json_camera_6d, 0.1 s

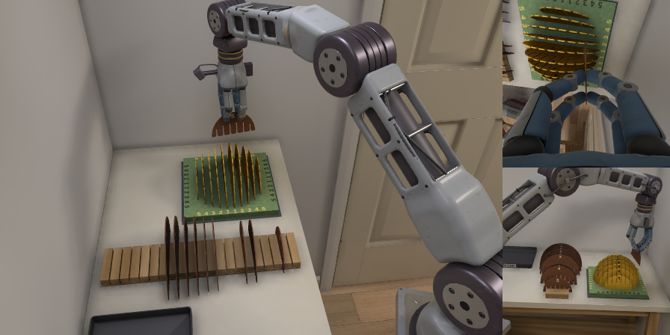R -48 -137 1219, 1 80 60, -27 -58 77, 0, tips 18 -7 146, 18 6 146, -18 6 146, -18 -7 146. Base. Camera 854, 0 -77 -64
{"arm": {"position": [-0.048, -0.137, 1.219], "rotation": [-0.964, 0.167, -0.207, -0.266, -0.581, 0.769], "gripper": 0.000, "thumb": [0.018, -0.007, 0.146], "index": [0.018, 0.006, 0.146], "middle": [-0.018, 0.006, 0.146], "ring": [-0.018, -0.007, 0.146]}, "base": [0.000, 0.000, 0.000]}

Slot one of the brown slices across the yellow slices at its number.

{"arm": {"position": [-0.070, -0.126, 1.237], "rotation": [-0.989, 0.095, -0.117, -0.151, -0.597, 0.788], "gripper": 0.000, "thumb": [0.018, 0.003, 0.141], "index": [0.018, -0.009, 0.138], "middle": [-0.018, -0.008, 0.139], "ring": [-0.018, 0.008, 0.139]}, "base": [0.000, 0.000, 0.000]}
